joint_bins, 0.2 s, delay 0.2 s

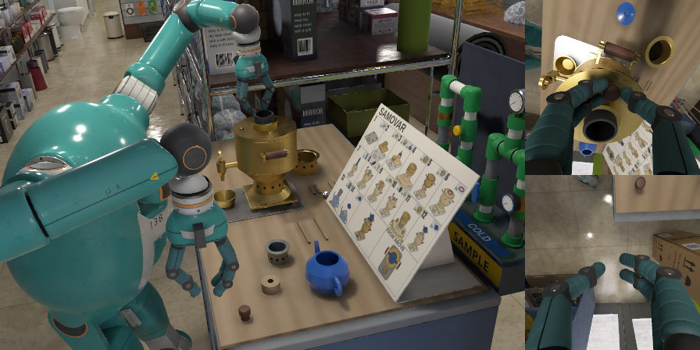R joints 96 102 -66 114 112 -99 16, 360 -383 213, 0 0 -100, 93 36 0, 18, tips 0 -18 146, 12 17 147, -12 17 147. L joints 146 91 -110 120 -60 91 88, 352 282 260, 7 3 -100, 80 59 7, 17, tips 0 18 146, 12 -14 147, -12 -17 147. Torso joints 477. Base. Camera 564 -986 727, -15 87 -46, 99 13 -7

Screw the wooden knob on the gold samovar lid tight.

128 128 128 128 128 128 128 35 128 128 128 128 128 128 128 128 128 118 133 140 129 128 128 51 0 128 126 128 128 130 128 128 129 128 128 128 128 128
